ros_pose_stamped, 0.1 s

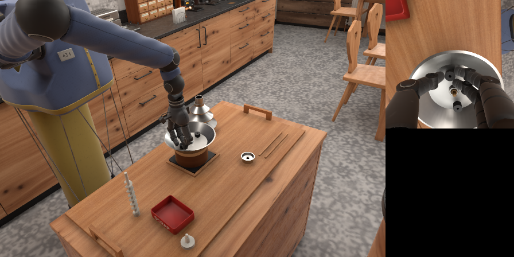R 693 -21 139, 1 0 -100, -91 42 -1, 19, tips 0 -23 177, 15 19 178, -15 17 178. Base. Camera 1296 -820 863, -47 69 -55, 85 52 -8
pose: {position: {x: 0.6932, y: -0.0206, z: 0.1386}, orientation: {x: -0.540, y: 0.842, z: -0.003, w: 0.005}}
gripper: {position: 0.0189}
thumb: {thumb_x: 0.0000, thumb_y: -0.0234, thumb_z: 0.1766}
index: {index_x: 0.0152, index_y: 0.0189, index_z: 0.1777}
middle: {middle_x: -0.0152, middle_y: 0.0172, middle_z: 0.1778}
base: {forward: 0.0000, left: 0.0000, turn_left: 0.000}

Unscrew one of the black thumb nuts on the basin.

pose: {position: {x: 0.6930, y: -0.0209, z: 0.1403}, orientation: {x: -0.349, y: 0.937, z: -0.003, w: 0.004}}
gripper: {position: 0.0214}
thumb: {thumb_x: 0.0000, thumb_y: -0.0245, thumb_z: 0.1767}
index: {index_x: 0.0152, index_y: 0.0209, index_z: 0.1778}
middle: {middle_x: -0.0152, middle_y: 0.0177, middle_z: 0.1778}
